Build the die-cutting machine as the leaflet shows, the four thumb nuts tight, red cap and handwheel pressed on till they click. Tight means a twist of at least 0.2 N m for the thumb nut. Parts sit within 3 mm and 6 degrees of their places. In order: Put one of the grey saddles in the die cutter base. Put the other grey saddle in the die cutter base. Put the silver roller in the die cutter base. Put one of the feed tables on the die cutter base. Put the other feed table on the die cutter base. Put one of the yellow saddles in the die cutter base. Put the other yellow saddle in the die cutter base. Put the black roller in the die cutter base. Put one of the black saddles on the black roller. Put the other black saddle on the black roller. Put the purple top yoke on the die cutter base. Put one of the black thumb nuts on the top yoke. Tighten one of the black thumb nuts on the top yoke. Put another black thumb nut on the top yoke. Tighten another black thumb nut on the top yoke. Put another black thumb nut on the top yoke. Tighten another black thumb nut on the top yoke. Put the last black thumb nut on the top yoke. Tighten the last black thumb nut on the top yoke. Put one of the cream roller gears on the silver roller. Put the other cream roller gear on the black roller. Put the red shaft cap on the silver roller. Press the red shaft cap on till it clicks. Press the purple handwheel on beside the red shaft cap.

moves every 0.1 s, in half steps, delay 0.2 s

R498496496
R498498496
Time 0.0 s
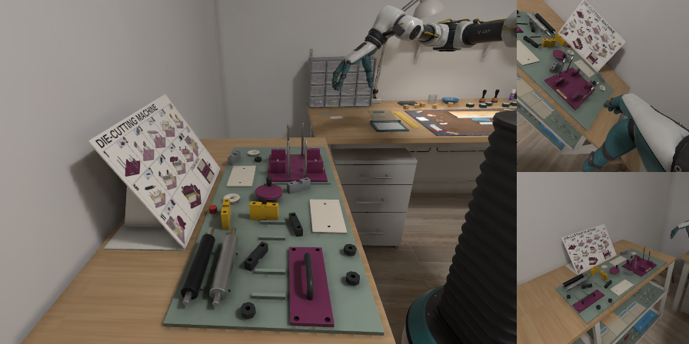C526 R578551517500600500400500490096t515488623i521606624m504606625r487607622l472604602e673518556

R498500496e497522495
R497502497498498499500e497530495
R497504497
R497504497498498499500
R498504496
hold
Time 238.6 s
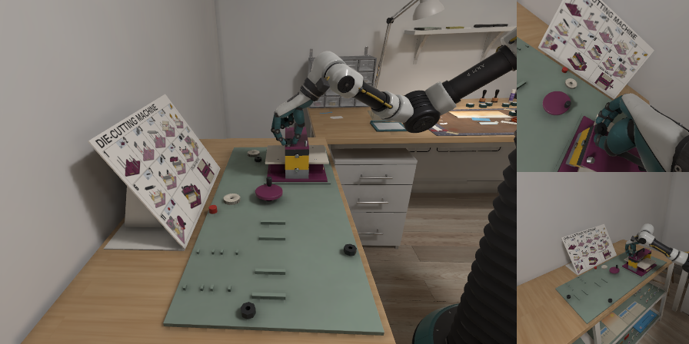C526 R517577461499600498401499514016t513529624i524560625m505561625r490543556l478542551e614563472

Rt501505499i499497499m500497499
Rt500499500i500501500m500501500
R504498498t500497500i500503500m500503500
Rt500495500i500505500m500504500
Rt501495500i500508500m501506500r500498504l500498504
Rt501498500m501506500r500499504l500499503
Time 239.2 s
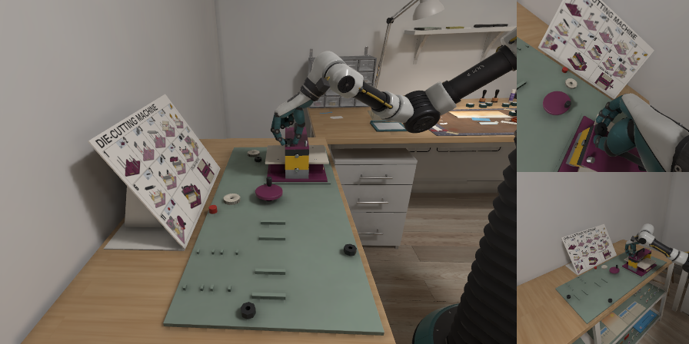C526 R517577460499600498401499514023t513526625i524563625m505565625r490543556l478542551e614563472

Rt502500500i500503500m501503500r500498507l501498506
hold
R503492500503504500500r500499505l501499504
R503490500504506498500r500500502
Rr500500502
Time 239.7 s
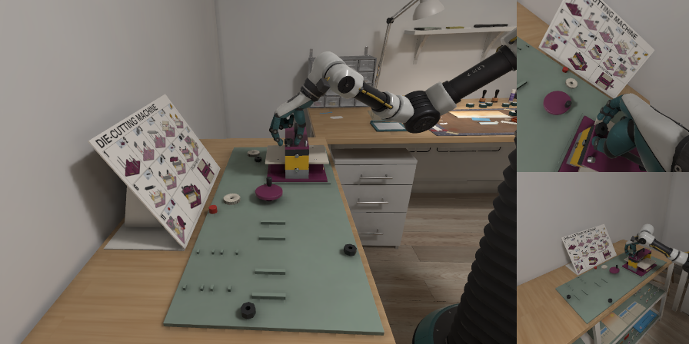C526 R517577461499600499401500515031t515524625i524569625m506570625r490540564l479539558e613563471

Rl500500501
hold
hold
R486496492
R473496483
R468496482
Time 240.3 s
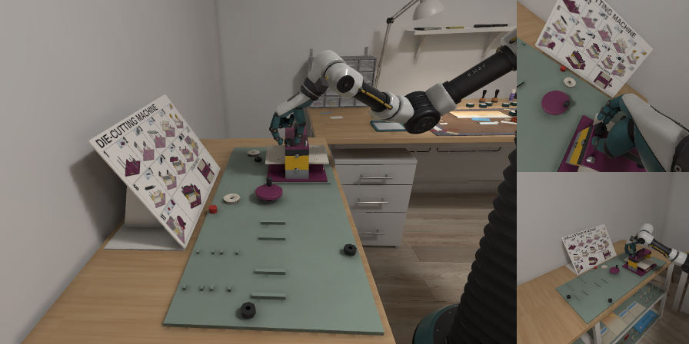C526 R517576461500600500401500516030t515524625i524569625m506570625r490540566l479539560e612562468

R471496492t501505499
R474498507t501507499
R481496521t500508499
R493496531t498508499
R505496535t495506499
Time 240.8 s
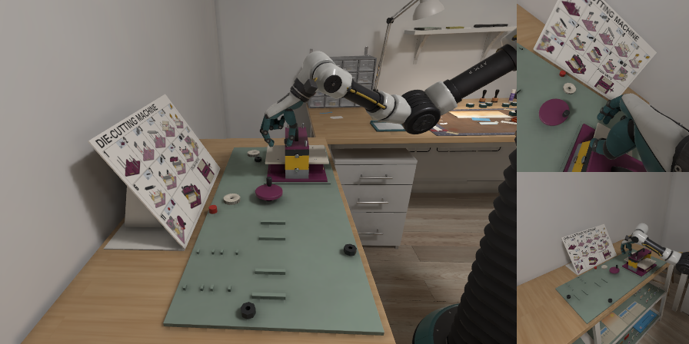C526 R509577459501600500401501516033t518521625i524569625m506570625r490540566l479539560e607559462

R519498531t492502499
R528498520t492496500
R535498505t493492501
R533500491t496489502
R526500477t499487503
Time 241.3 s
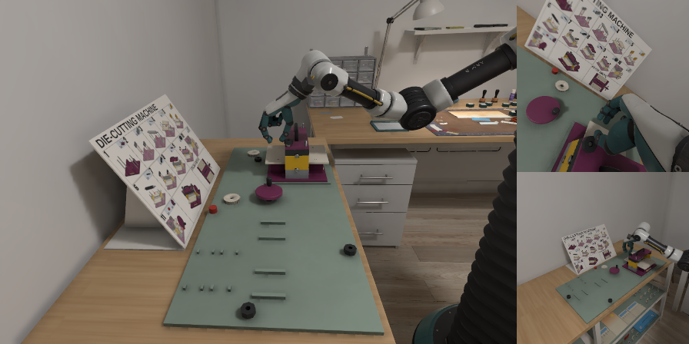C526 R511576465500600500401500517020t514535622i524569625m506570625r490540566l479539560e610560470

R515498468t502488503
R502500466t505491502
R489498468t507496501
R479498481t508500500
R475496493t506504500
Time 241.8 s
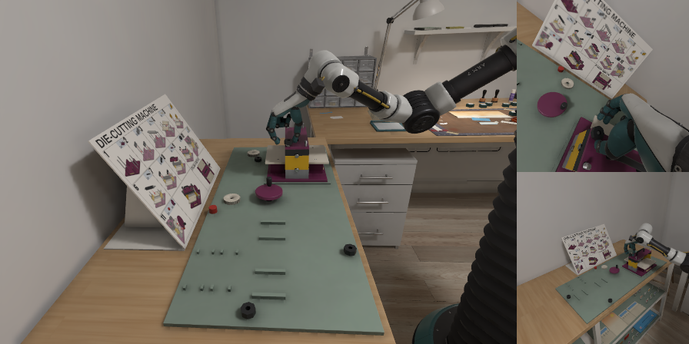C526 R515577460500600500401500516037t509518625i524569625m506570625r490540566l479539560e610562466

R477496507t503506500
R482496519t501508499
R493496528t499507499
R505496532t496507499
R517496529t492505499
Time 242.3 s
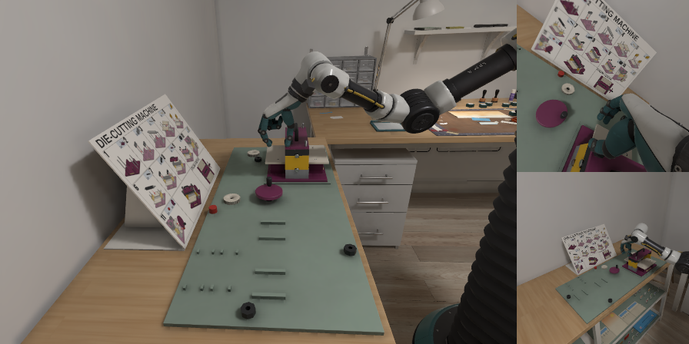C526 R508577460501600499401501516034t522520625i524569625m506570625r490540566l479539560e607558463

R528498523t490499500
R537500509t488494501
R536502493t490488502
R529502477t495485503
R516500467t500486502
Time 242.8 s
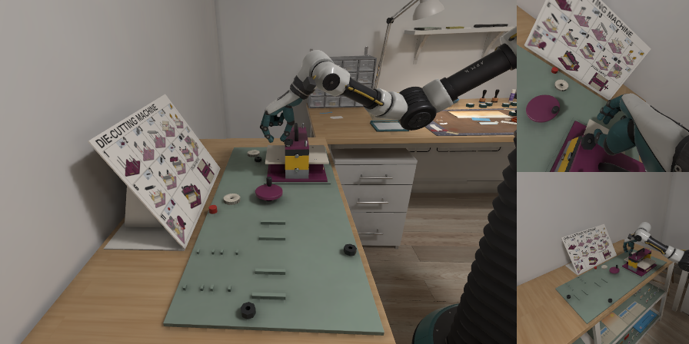C526 R512576465500600500401500517019t512535622i524569625m506570625r490540566l479539560e611560470

R502500466t503490502
R489498468t506495501
R481498479t507499501
R475498490t508504500
R475496506t506507500
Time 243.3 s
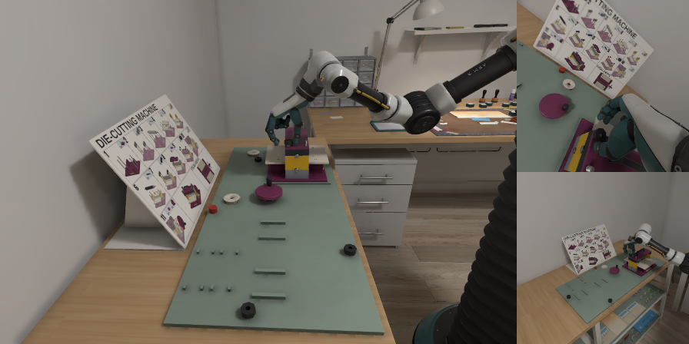C526 R513577459500600500401500516039t509515625i524569625m506570625r490540566l479539560e609561464

R481496518t504511499
R493496528t501512499
R505496532t497512499
R519496531t493509499
R528498523t491502500
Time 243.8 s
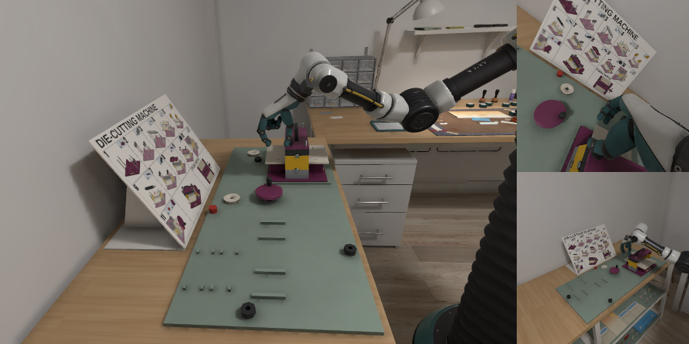C526 R508577461500600499401500516031t525523624i524569625m506570625r490540566l479539560e607558464

R534500509t489496501
R535502495t490490502
R528502478t493485502
R519500467t497483503
R504500463t502485502
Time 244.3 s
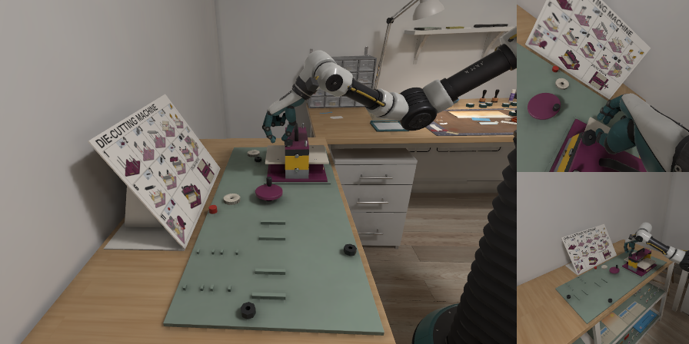C526 R514576465500600500401500517018t511536622i524569625m506570625r490540566l479539560e611561470

R491500467t507490502
R479498478t509496501
R475498490t509502501
R476498504t508507500
R482496519t505510500
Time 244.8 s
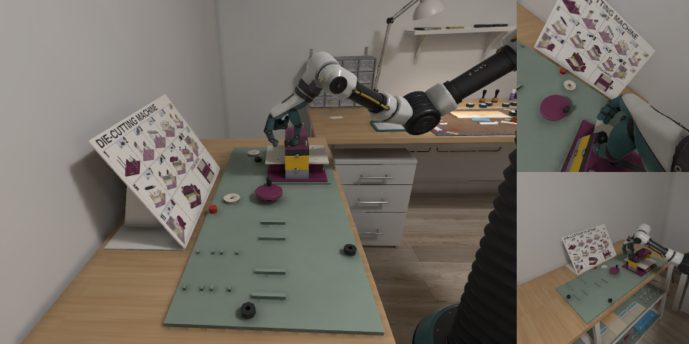C526 R512577458501600500401501516042t512513625i524569625m506570625r490540566l479539560e608561463

R493496528t501512499
R505496532t497513499
R517498529t494511499
R527498524t489506499
R534500512t487498500
